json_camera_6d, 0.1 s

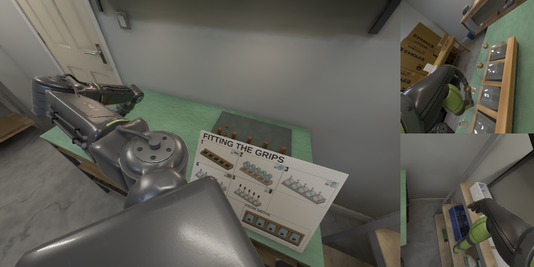R 521 119 40, 0 69 72, 91 -29 28, 96, tips 15 -12 123, 21 106 124, 4 106 125, -13 107 122, -28 104 102. L -414 -6 708, -14 83 53, 94 -7 35, 6, tips 17 -32 106, 19 -61 108, 6 -45 63, -10 -43 56, -22 -42 51. Base. Head 66 46. Camera 616, 0 -69 -72
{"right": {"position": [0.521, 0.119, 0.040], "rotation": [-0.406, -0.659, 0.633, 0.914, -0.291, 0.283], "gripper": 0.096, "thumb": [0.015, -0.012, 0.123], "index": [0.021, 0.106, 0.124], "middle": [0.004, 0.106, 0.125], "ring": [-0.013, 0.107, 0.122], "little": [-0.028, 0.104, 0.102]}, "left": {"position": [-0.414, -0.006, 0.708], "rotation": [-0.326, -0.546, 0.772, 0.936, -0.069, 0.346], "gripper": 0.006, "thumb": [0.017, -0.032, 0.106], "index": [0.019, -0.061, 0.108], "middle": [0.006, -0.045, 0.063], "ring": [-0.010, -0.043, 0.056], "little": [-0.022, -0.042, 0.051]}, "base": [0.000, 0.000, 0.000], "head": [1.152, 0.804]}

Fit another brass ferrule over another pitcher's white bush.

{"right": {"position": [0.521, 0.119, 0.040], "rotation": [-0.406, -0.659, 0.633, 0.914, -0.291, 0.283], "gripper": 0.096, "thumb": [0.015, -0.012, 0.123], "index": [0.021, 0.106, 0.124], "middle": [0.004, 0.106, 0.125], "ring": [-0.013, 0.107, 0.122], "little": [-0.028, 0.104, 0.102]}, "left": {"position": [-0.414, -0.006, 0.710], "rotation": [-0.326, -0.546, 0.772, 0.936, -0.069, 0.346], "gripper": 0.000, "thumb": [0.017, -0.035, 0.104], "index": [0.020, -0.054, 0.105], "middle": [0.006, -0.044, 0.064], "ring": [-0.011, -0.042, 0.056], "little": [-0.022, -0.042, 0.051]}, "base": [0.000, 0.000, 0.000], "head": [1.150, 0.803]}
